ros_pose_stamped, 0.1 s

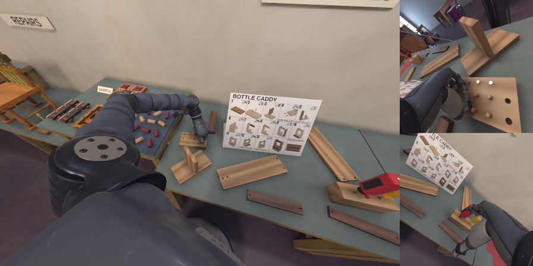R 470 -360 316, 0 0 -100, 88 48 0, 96, tips 15 -12 123, 21 106 124, 4 106 125, -13 107 122, -28 104 102. L 452 341 29, 0 0 -100, 34 94 0, 0, tips 17 -36 106, 19 -54 107, 7 -43 64, -9 -41 58, -21 -40 52. Base. Head 40 51. Camera 108 49 647, 48 41 -77, 64 -77 0
right_pose: {position: {x: 0.4699, y: -0.3604, z: 0.3164}, orientation: {x: -0.511, y: -0.860, z: 0.001, w: 0.000}}
right_gripper: {position: 0.0960}
right_thumb: {thumb_x: 0.0150, thumb_y: -0.0121, thumb_z: 0.1231}
right_index: {index_x: 0.0211, index_y: 0.1057, index_z: 0.1242}
right_middle: {middle_x: 0.0040, middle_y: 0.1063, middle_z: 0.1253}
right_ring: {ring_x: -0.0125, ring_y: 0.1067, ring_z: 0.1216}
right_little: {little_x: -0.0282, little_y: 0.1044, little_z: 0.1022}
left_pose: {position: {x: 0.4519, y: 0.3413, z: 0.0286}, orientation: {x: -0.174, y: -0.985, z: -0.002, w: 0.000}}
left_gripper: {position: 0.0000}
left_thumb: {thumb_x: 0.0172, thumb_y: -0.0356, thumb_z: 0.1059}
left_index: {index_x: 0.0189, index_y: -0.0541, index_z: 0.1073}
left_middle: {middle_x: 0.0067, middle_y: -0.0435, middle_z: 0.0644}
left_ring: {ring_x: -0.0095, ring_y: -0.0407, ring_z: 0.0578}
left_little: {little_x: -0.0214, little_y: -0.0403, little_z: 0.0523}
base: {forward: 0.0000, left: 0.0000, turn_left: 0.000}
head: {pan: 0.699, tilt: 0.886}

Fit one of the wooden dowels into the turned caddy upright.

right_pose: {position: {x: 0.4700, y: -0.3602, z: 0.3164}, orientation: {x: -0.511, y: -0.860, z: 0.001, w: 0.000}}
right_thumb: {thumb_x: 0.0149, thumb_y: -0.0120, thumb_z: 0.1231}
left_pose: {position: {x: 0.4520, y: 0.3414, z: 0.0277}, orientation: {x: -0.174, y: -0.985, z: -0.002, w: 0.000}}
left_thumb: {thumb_x: 0.0176, thumb_y: -0.0397, thumb_z: 0.1043}
left_index: {index_x: 0.0192, index_y: -0.0506, index_z: 0.1059}
left_middle: {middle_x: 0.0067, middle_y: -0.0445, middle_z: 0.0627}
left_ring: {ring_x: -0.0105, ring_y: -0.0416, ring_z: 0.0559}
left_little: {little_x: -0.0211, little_y: -0.0403, little_z: 0.0521}
head: {pan: 0.697, tilt: 0.887}
